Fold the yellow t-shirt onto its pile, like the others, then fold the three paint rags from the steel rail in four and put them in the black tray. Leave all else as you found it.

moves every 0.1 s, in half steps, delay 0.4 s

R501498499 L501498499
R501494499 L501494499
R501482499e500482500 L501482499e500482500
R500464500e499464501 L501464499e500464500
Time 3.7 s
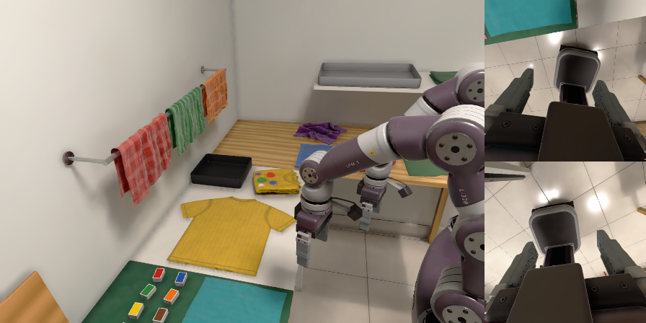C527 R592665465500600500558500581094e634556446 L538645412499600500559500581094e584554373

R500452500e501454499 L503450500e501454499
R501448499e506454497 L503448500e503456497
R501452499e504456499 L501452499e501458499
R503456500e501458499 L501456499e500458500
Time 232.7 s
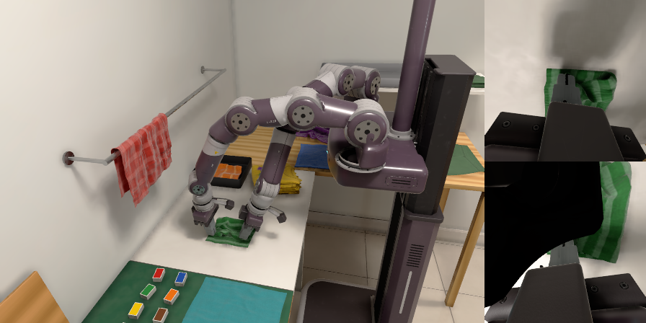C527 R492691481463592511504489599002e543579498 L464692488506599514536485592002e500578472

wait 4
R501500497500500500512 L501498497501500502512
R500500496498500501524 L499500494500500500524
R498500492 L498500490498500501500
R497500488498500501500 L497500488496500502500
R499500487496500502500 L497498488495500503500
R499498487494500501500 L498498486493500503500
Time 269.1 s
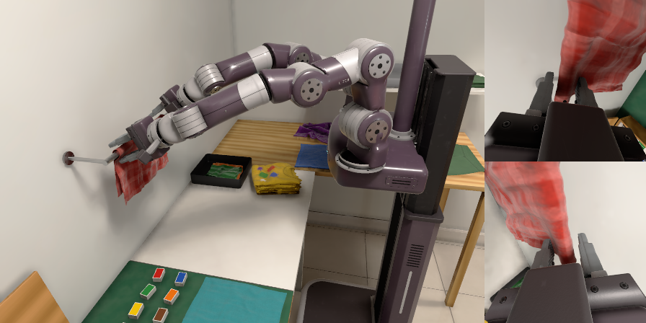C527 R432588492423559523443419516040e538550512 L418587446413541526539591489036e535551447

R504498500500500500496
hold
R503498503 L504496500
R503498503500500500496 L504496500500500500496
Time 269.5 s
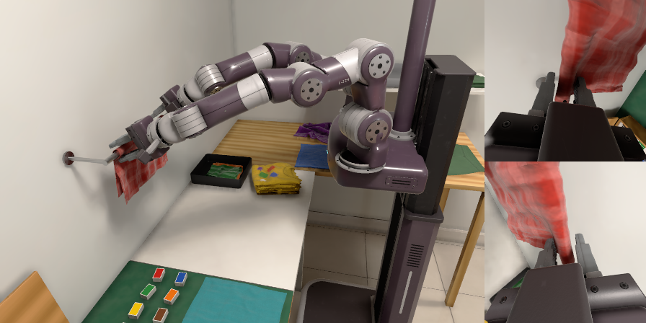C527 R432588492422559523443419516032e538549512 L418587446413541526539591488028e535551447

hold
R503498503500500500496 L503496503500500500496
hold
R503496503500500500496 L503498501500500500496
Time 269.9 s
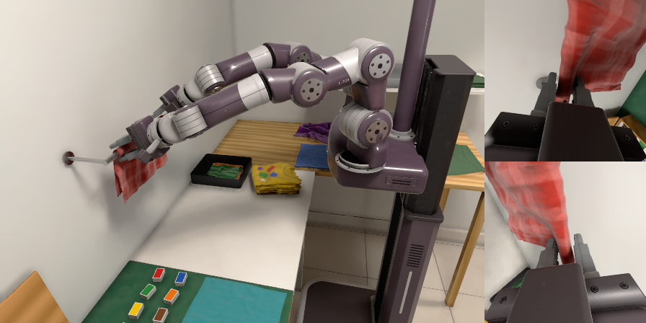C527 R432588492422559523443419516024e538550512 L418587445413541526539591488024e535550447

L503498501
R503496503498500501496 L503498501501500502496
hold
R503496503501500502496 L503498501500498500496
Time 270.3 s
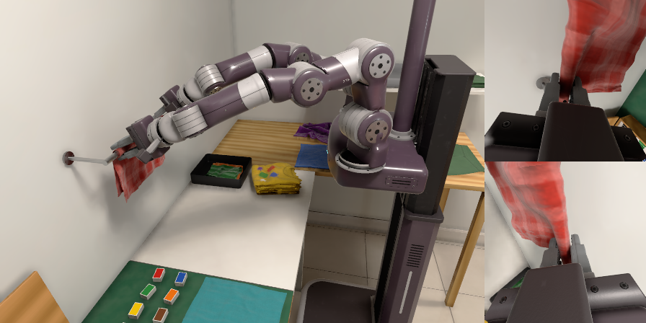C527 R432588492423559523443419516017e538550512 L418587445413541526539591488017e535550447

hold
hold
hold
hold
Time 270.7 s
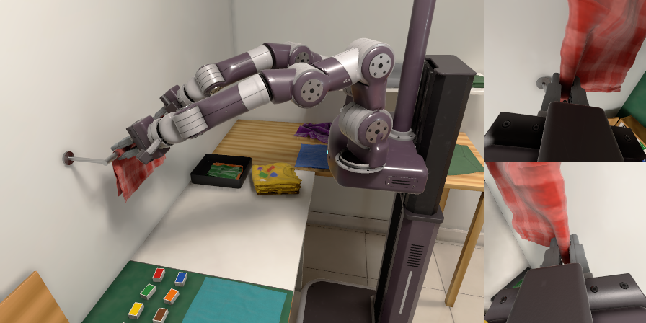C527 R432588492422559523443419516017e538549512 L418587445412541526539591489017e535551447

R505494502 L505496502
R507492501 L507494501
R509492500500500500505 L509494500500500500505
R511490499 L513492499
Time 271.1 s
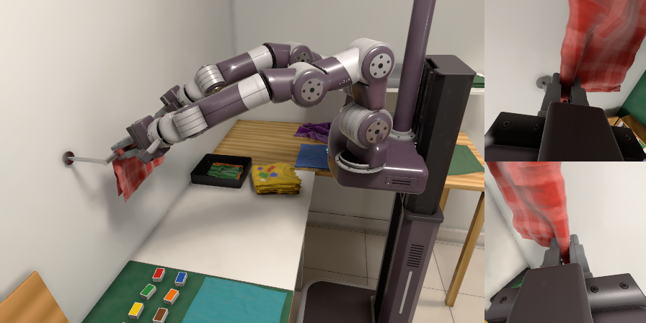C527 R432588492422559523444419516017e538549512 L418587445412541525539591489017e535551447

R513488499 L513492499
R513488499 L513492499
R513488500 L513492499
R512488501 L513492499
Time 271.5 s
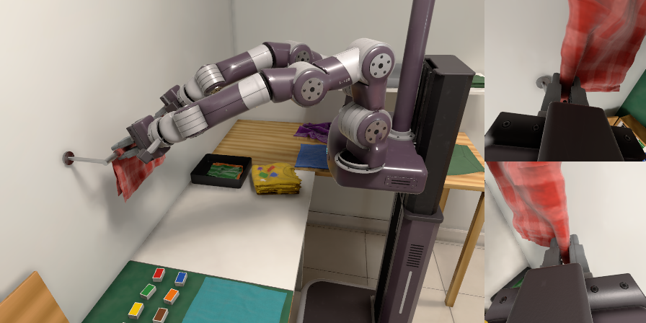C527 R432588492423559523443419516017e538548512 L418587445412541526539591489017e536550447

R512486501 L513492499500500500500
R512488501 L513492499499500498500
R511488499 L513492499
R509490500 L511492499499500498500
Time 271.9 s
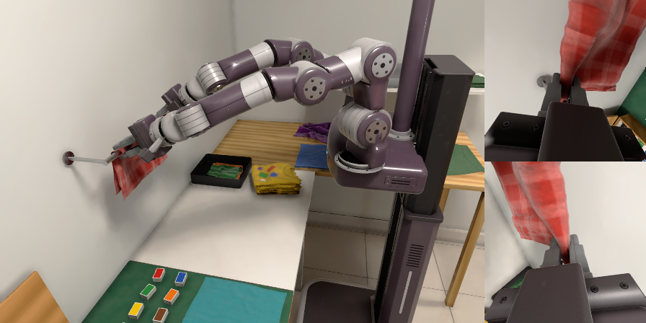C527 R434587492423559523443420516017e539546512 L420586445412541526539591489017e537550447

R509490500 L511492499498500496500
R508490503 L511492499
R504494505501500502505 L509494500499500498500
R506502504500500500505 L505496502499500498505
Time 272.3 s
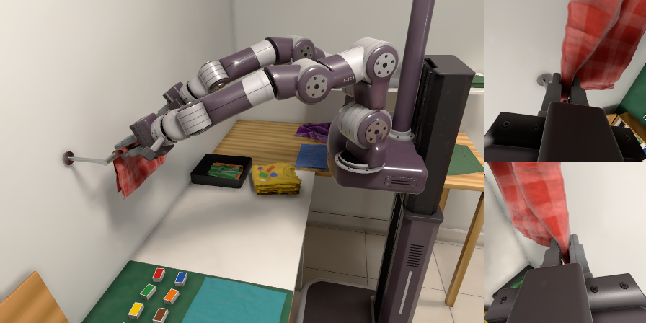C527 R435586491423560523443420517016e540545512 L421586445413542526540591488017e538548447

L505496502498500496505
R507498501500500500497 L507494501498500496500
R509496500 L504496500498500496505
R509500500 L506496499
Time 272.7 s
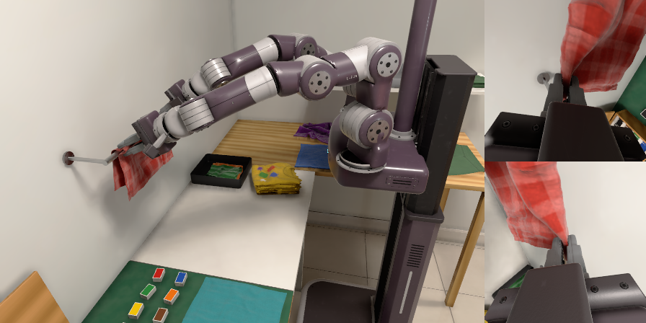C527 R436584491422559523444419516007e541543512 L423585444414544525542590488012e539547447

R508498498 L507496501501500497505
R508496498 L507494501500500496500
R511494499 L509492500498500496500
R512492501 L511492499498500496500
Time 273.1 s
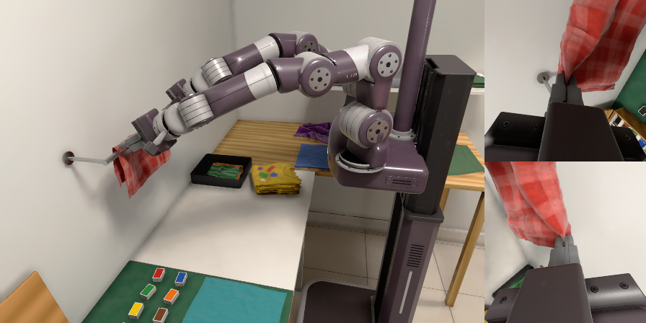C527 R437583491422558523444419516003e542542512 L424584444415546525544589487006e539545447

hold
hold
R503500501
hold
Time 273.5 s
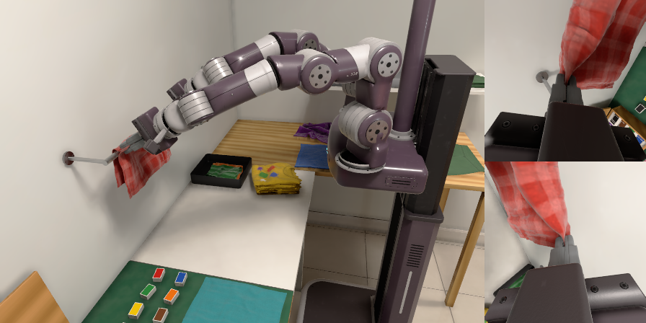C527 R438583491422559523444419516003e543541512 L425583443416549524547587487005e540543447

hold
L505496502
hold
hold
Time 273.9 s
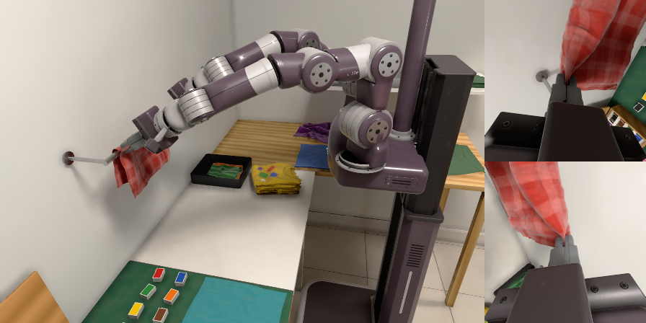C527 R438583490422559523444419516003e543541512 L425583443416549524547587487005e540543447

hold
hold
hold
hold
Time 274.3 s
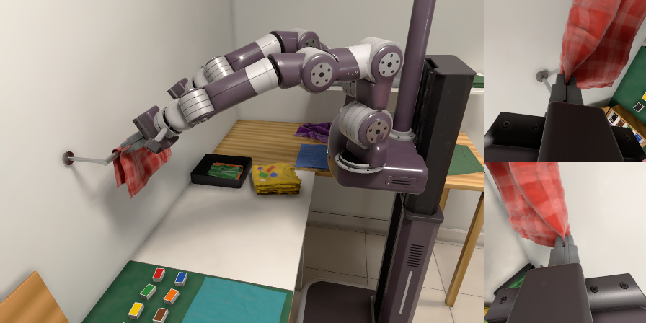C527 R438583490422559523444419516003e543541512 L425583443416549524547587487005e540542447

hold
hold
hold
hold
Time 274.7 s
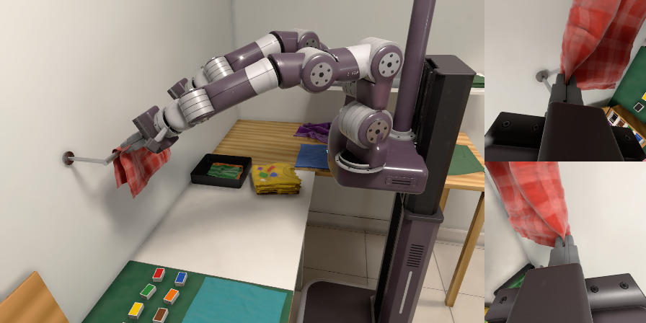C527 R438583490422559523444419516003e543541512 L425583443416549524547587487005e540542447

hold
hold
hold
hold
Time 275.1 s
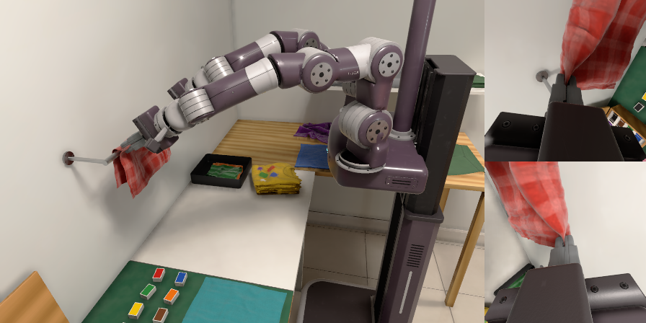C527 R438583490422559523444419516003e543541512 L425583443416549524547587487005e540542447

hold
hold
R509484500501500502500 L509484500498500496490
R515470500502500504500 L514468498497500493500
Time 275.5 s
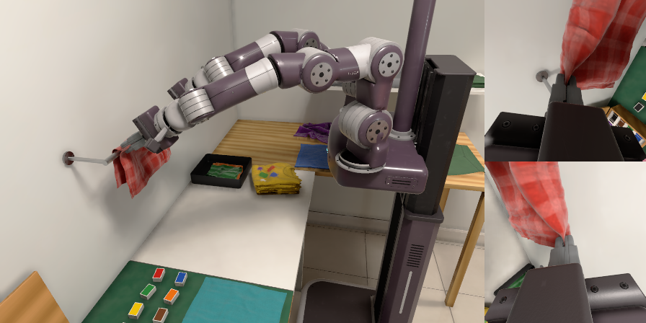C527 R438583490422559523444419516003e543541512 L425583443416549524547587487005e540542447

R521462497501500506500 L520460495498500490500
R525462497501500506500 L522458496497500488500
R527464496503500505500 L526460495497500488500
R531466495503500507500 L529464496496500486500
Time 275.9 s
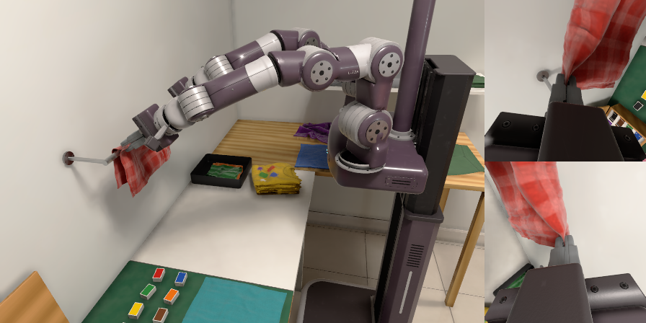C527 R439580490421558523445418516003e544539512 L426580443418551524549586486004e540540447

R537474494 L534472493496502486500
R543480493 L541480492496502486500
R551484492498502496500 L550486490496500486500
R560486492497502495500 L560486488496500486500e530472504
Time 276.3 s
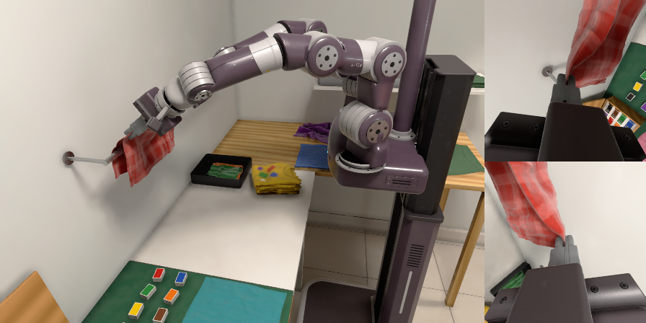C527 R444573489419553524449415514003e549532513 L431572442422559522557581484003e543532447

R567490491497500493500e519476502 L565488488495500485500e533460505
R566492496498500490500e537470509 L565492492495500485500e531456506
R561498503497500488500 L559498499494500483500e528466507
R553502509496500486500e512476508 L552500507494500483500e521468508
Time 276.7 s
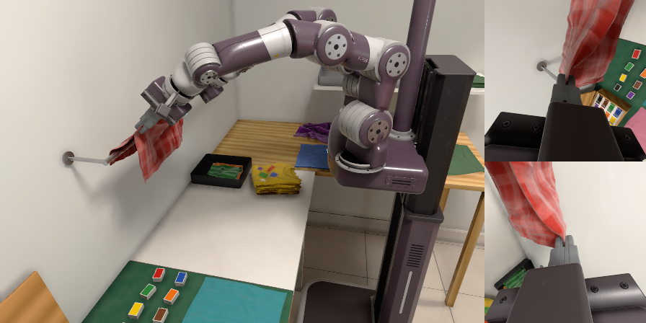C527 R455569487419554524448416515003e556525513 L441569439429567521564574481003e549527448

R549518515495500480500e510492507 L548516513496500482500e517474508
R547530520494500477500e515484519 L546530519496502482500e513480509
R545540526492500477500e508484512 L544542524494502483500e510480508
R544552528492500477500 L544552528494500483500e506482508
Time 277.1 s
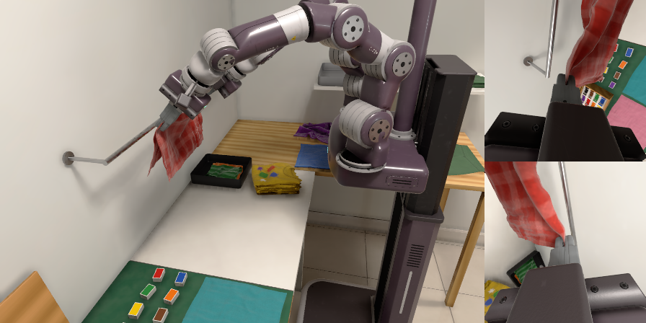C527 R467569486424561522442421517003e564518516 L453568438437575518572566479003e555519450

R545564530493500475500e502492510 L545564530495500480500e502484508
R543566531493500475500e500496515 L545566530495500480500e494484507
R542568534493500475500e499502507 L543568531493500481500e492488506
R544566533494500477500e497500508 L541564532494500483500e488488508
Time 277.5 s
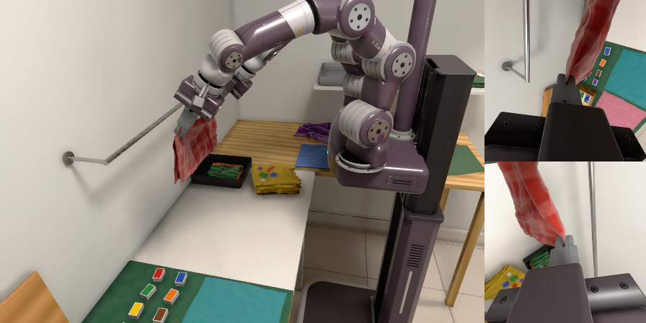C527 R476578491435573519430432521003e567514520 L462578442447583515580556477003e558515452

R544562533494500478500 L544562533495502485500e489490505
R544556533493500479500e496498506 L544556533495502485500e485490507
R542554534493500481500 L544554533496500486500e485494507
R543554535494500483500 L542554534499500487500e488504508
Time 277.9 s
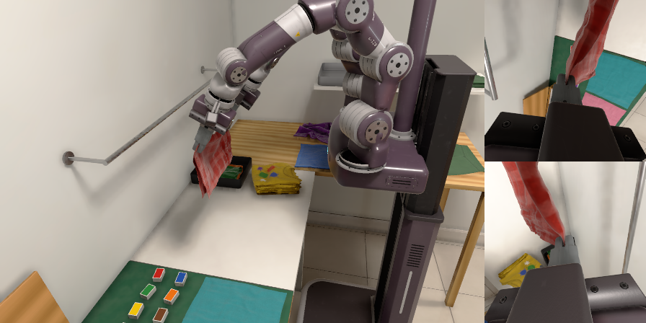C527 R485593497449585515419447523003e566514523 L471592449458590512587543475003e557512453

R541552536494502483500e497502508 L540552534497500488500e484506509
R541554536496502482500 L540552534496500486500
R538554535496500482500 L540552534497500488500
R537552533495500485500 L537552533497500488500
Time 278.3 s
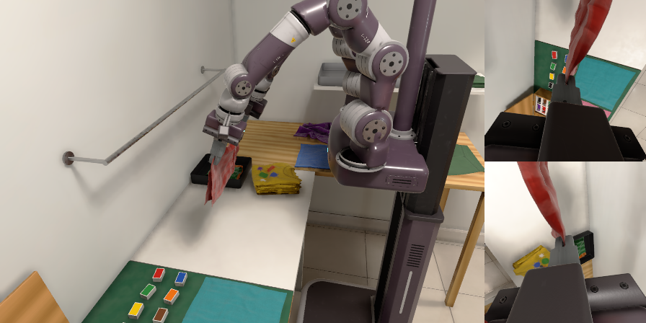C527 R493605504461591511412459525003e565513526 L479605456468594510590534473003e554511455

R538550531495500485500 L537550532497500488500
R536550530495500485500 L538550529497500488500
R535550528495500485500 L537548527498500490500
R536548525496500486500 L534546526498500490500
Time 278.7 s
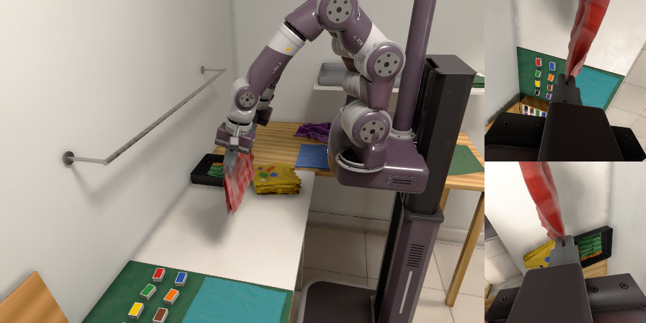C527 R501617512473596508408471527003e563514529 L487617463476597507593525473003e550513458

R532544523497500488500 L532544523498500490500
R531542519498500490500 L533544518498500492500
R532542516498500492500 L529542515499500494500
R531540514497500493500 L530538513499500494500
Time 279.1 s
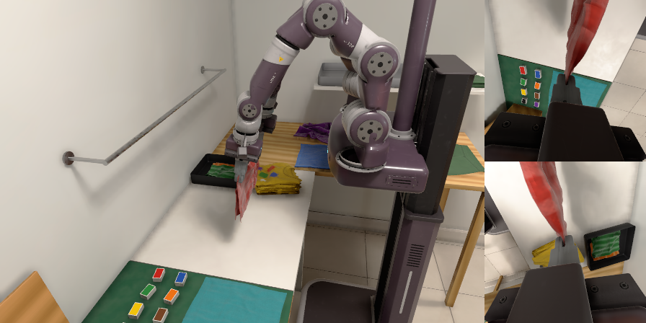C527 R508628517483598505406483528003e558517530 L494628469484599504595516472003e545516461

R528538513497500495500 L528536513497500495500
R525534511497500495500 L527534512497500495500
R524530509 L524532509
R523528507500500496500 L521528508500500496500
